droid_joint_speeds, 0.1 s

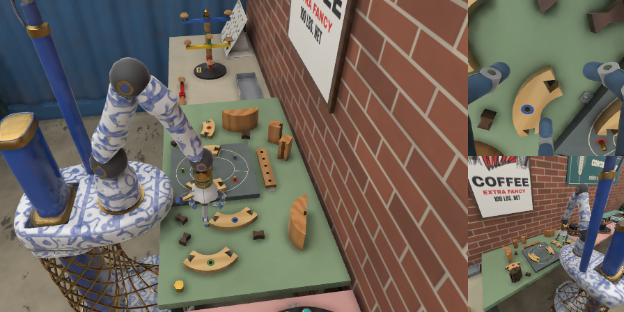R joints 23 19 14 140 -10 21 -86, 349 -51 93, 1 1 -100, 9 100 1, 88, tips 0 -52 146, 45 26 146, -45 26 147. Torso joints 584. Base. Camera 366 -856 1068, 8 74 -67, 99 -12 -2

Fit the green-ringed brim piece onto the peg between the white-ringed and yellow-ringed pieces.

[0.34, 0.11, -0.29, -0.17, 0.16, 0.04, 0.14, 0.38, 0.000, 0.000, 0.000, 0.000, 0.000, 0.000, 0.000, 0.000, 0.000, 0.000, 0.000, 0.000, 0.00]
